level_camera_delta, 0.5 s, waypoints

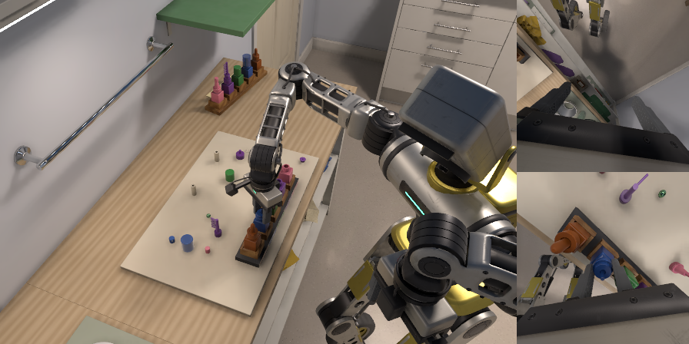R 22 934 776, 0 100 0, -57 0 82, 33. L 216 633 308, 0 100 0, 35 0 -94, 110. Base. Camera 1837, 1 70 71, 100 -1 0

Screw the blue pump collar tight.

R500500501500619501494 L500500500 B500500500
